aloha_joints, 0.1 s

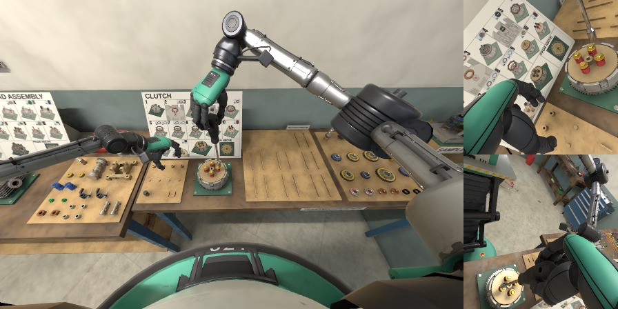R joints 77 15 -65 72 109 -98 -73, 427 29 302, -3 1 -100, -68 73 3, 25, tips 14 27 124, 20 66 125, 4 68 126, -13 60 122, -27 62 109. L joints 61 70 -84 111 68 -38 9, 446 216 114, -1 -1 -100, -80 60 1, 60, tips 15 -9 124, 23 -84 126, 6 -84 125, -10 -41 66, -21 -39 59. Torso joints 411. Base. Head -3 51. Camera 79 -4 595, 62 -3 -78, -5 -100 0
[1.068, 1.218, -1.458, 1.937, 1.182, -0.662, 0.165, 0.63, 0.015, -0.009, 0.124, 0.023, -0.084, 0.126, 0.006, -0.084, 0.125, -0.010, -0.041, 0.066, -0.021, -0.039, 0.059, 1.350, 0.262, -1.136, 1.262, 1.908, -1.705, -1.268, 0.26, 0.014, 0.027, 0.124, 0.020, 0.066, 0.125, 0.004, 0.068, 0.126, -0.013, 0.060, 0.122, -0.027, 0.062, 0.109, 0.411, 0.000, 0.000, 0.000, -0.051, 0.888]

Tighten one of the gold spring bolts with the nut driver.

[1.068, 1.218, -1.458, 1.939, 1.178, -0.662, 0.167, 0.63, 0.015, -0.009, 0.124, 0.023, -0.084, 0.126, 0.006, -0.084, 0.125, -0.010, -0.040, 0.066, -0.021, -0.039, 0.059, 1.352, 0.263, -1.143, 1.284, 1.891, -1.683, -1.231, 0.10, 0.017, 0.059, 0.111, 0.020, 0.046, 0.118, 0.005, 0.053, 0.120, -0.013, 0.061, 0.122, -0.027, 0.063, 0.109, 0.411, 0.000, 0.000, 0.000, -0.053, 0.886]
